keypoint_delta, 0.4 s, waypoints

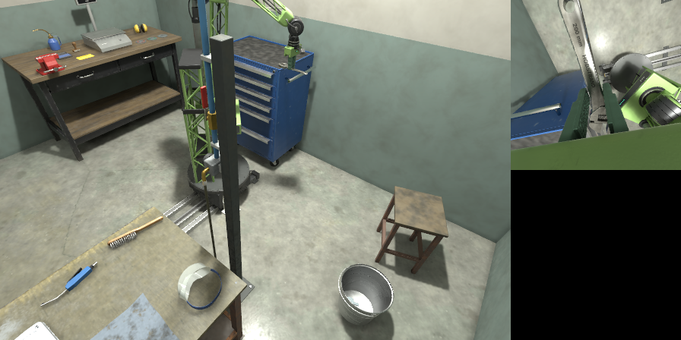R 226 672 1695, 0 100 0, -66 0 -76, 24. Base. Camera 1744, 1 66 75, 100 -1 0

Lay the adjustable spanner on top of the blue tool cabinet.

R499499500494500493508500509 B506506630
